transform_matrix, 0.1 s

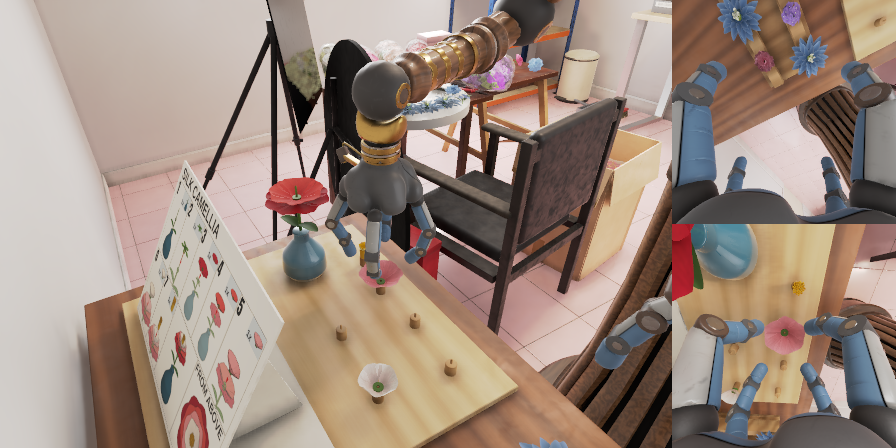R 462 -466 108, 1 0 -100, -54 84 0, 84, tips 0 -52 179, 52 0 179, 0 52 179, -51 0 179. L 582 28 260, 0 0 -100, 0 -100 0, 195, tips 0 110 179, 110 0 179, 0 -110 179, -110 0 179. Camera 939 -42 601, -55 -62 -56, -72 69 -5
right matrix: -0.839 -0.545 0.005 0.462 -0.545 0.839 -0.002 -0.466 -0.003 -0.004 -1.000 0.108; gripper: 0.084; thumb: 0.000 -0.052 0.179; index: 0.052 0.000 0.179; middle: 0.000 0.052 0.179; ring: -0.051 0.000 0.179
left matrix: 1.000 0.000 -0.002 0.582 0.000 -1.000 0.002 0.028 -0.002 -0.002 -1.000 0.260; gripper: 0.195; thumb: 0.000 0.110 0.179; index: 0.110 0.000 0.179; middle: 0.000 -0.110 0.179; ring: -0.110 0.000 0.179

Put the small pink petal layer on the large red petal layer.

right matrix: -0.838 -0.545 0.005 0.462 -0.545 0.838 -0.001 -0.466 -0.004 -0.004 -1.000 0.089; thumb: 0.000 -0.051 0.179; index: 0.052 0.000 0.178
left matrix: 1.000 0.000 -0.001 0.582 0.000 -1.000 0.001 0.028 -0.001 -0.001 -1.000 0.261
